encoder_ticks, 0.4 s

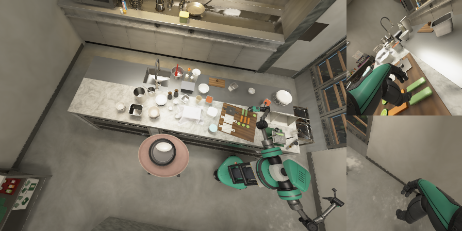R joints 55 73 -31 117 60 -95 53, 461 -360 274, -1 0 -100, 92 -39 -1, 43, tips 15 18 124, 24 76 125, 6 76 125, -10 41 66, -21 39 60. L joints 16 96 -40 62 65 -95 119, 166 798 119, -18 9 -98, 83 -51 -20, 32, tips 15 -23 125, 23 -70 126, 6 -70 126, -10 -40 66, -21 -39 60. Torso joints 371. Base. Camera -1152 228 1925, 12 35 -93, 98 -20 5
2670,2880,1699,3378,2727,962,2649,43,15,18,124,24,76,125,6,76,125,-10,41,66,-21,39,60,2231,3146,1597,2752,2788,964,3407,32,15,-23,125,23,-70,126,6,-70,126,-10,-40,66,-21,-39,60,371,0,0,2048

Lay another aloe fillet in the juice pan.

2670,2879,1699,3378,2726,961,2649,43,15,18,125,24,75,125,6,76,125,-10,40,65,-21,39,60,2230,3128,1605,2737,2771,967,3404,32,15,-23,125,23,-70,126,6,-70,125,-10,-41,66,-21,-39,60,371,0,0,2048
